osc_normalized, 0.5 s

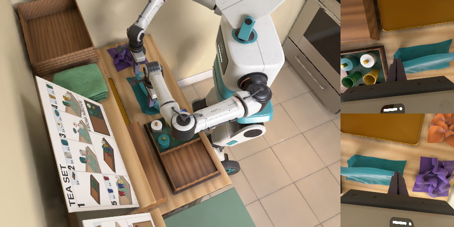R 527 -132 90, 7 2 -100, 35 -94 0, 2. L 458 74 90, 7 2 -100, 35 -94 0, 2. Base. Camera 435 778 1230, -5 -49 -87, -100 6 3

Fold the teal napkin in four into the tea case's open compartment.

[0.101, 0.049, -0.164, -0.015, 0.056, -0.011, 0.96, 0.108, 0.043, -0.164, -0.006, 0.048, -0.002, 0.96, 0.000, 0.000, 0.000]
